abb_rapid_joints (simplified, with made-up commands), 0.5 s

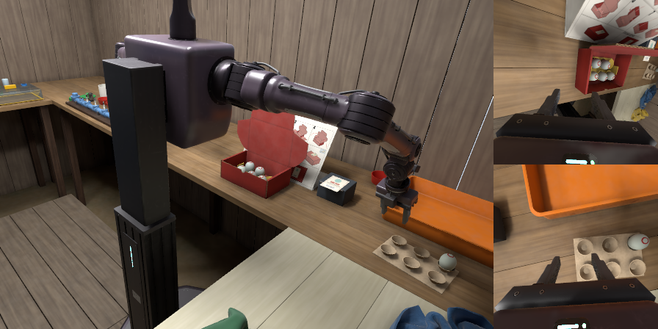R joints 68 90 -94 89 -44 -3 97, 448 -567 119, 34 -7 -94, -15 -99 2, 60. L joints 76 73 -86 102 -67 21 120, 447 270 199, 0 -50 -87, 1 -87 50, 60. Torso joints 818. Base. Camera -549 -746 698, 70 57 -44, 65 -75 6
T_ROB_R: MoveAbsJ [68.4,89.6,-94.0,88.5,-44.0,-3.4,96.9], v10, fine, tool0;
T_ROB_R: g_MoveTo 60.0;
T_ROB_L: MoveAbsJ [76.2,73.3,-85.7,101.6,-67.4,20.7,120.2], v10, fine, tool0;
T_ROB_L: g_MoveTo 60.4;
Set_torso [818.5];
Set_base [0.0,0.0,0.0];

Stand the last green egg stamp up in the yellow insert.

T_ROB_R: MoveAbsJ [72.2,81.0,-103.8,56.2,-38.0,12.7,97.1], v400, fine, tool0;
T_ROB_L: MoveAbsJ [76.4,73.3,-85.6,101.6,-67.6,20.8,120.3], v10, fine, tool0;
Set_torso [816.6];
